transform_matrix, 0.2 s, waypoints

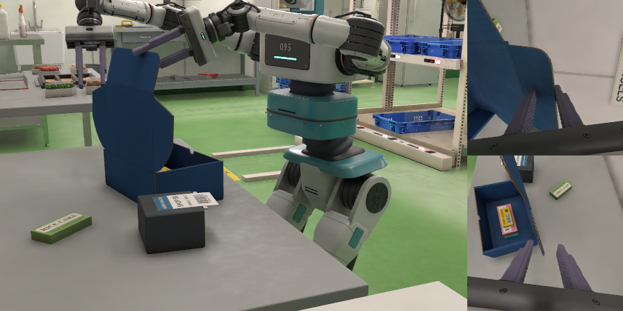R 675 -181 269, 22 51 -83, 91 -41 -1, 46. L 647 76 347, 87 -32 -38, 41 1 91, 36. Base. Camera 1236 1295 473, -55 -79 -26, -82 57 0
right matrix: 0.345 0.912 0.222 0.675 0.755 -0.411 0.511 -0.181 0.557 -0.008 -0.831 0.269; gripper: 0.046
left matrix: 0.292 0.405 0.866 0.647 0.946 0.013 -0.325 0.076 -0.143 0.914 -0.379 0.347; gripper: 0.036
base: 0.000 0.000 0.000

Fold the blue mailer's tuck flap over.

right matrix: 0.346 0.912 0.222 0.676 0.756 -0.411 0.510 -0.181 0.557 -0.009 -0.831 0.269
left matrix: 0.298 0.365 0.882 0.646 0.946 0.012 -0.324 0.076 -0.129 0.931 -0.342 0.340; gripper: 0.040
